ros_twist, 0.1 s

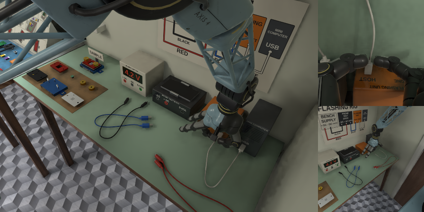R 755 -255 32, 8 6 -99, -22 98 4, 9, tips 0 -17 158, 30 120 161, 0 15 160, -30 117 164. Camera 248 -457 676, 52 50 -69, 71 -70 3

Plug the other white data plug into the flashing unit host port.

twist: {linear: {x: 0.001, y: 0.001, z: 0.000}, angular: {x: 0.00, y: 0.00, z: 0.00}}
gripper: {position: 0.016}
thumb: {thumb_x: 0.000, thumb_y: 0.003, thumb_z: -0.010}
index: {index_x: 0.000, index_y: 0.000, index_z: 0.000}
middle: {middle_x: 0.000, middle_y: -0.017, middle_z: -0.005}
ring: {ring_x: 0.000, ring_y: 0.019, ring_z: -0.014}
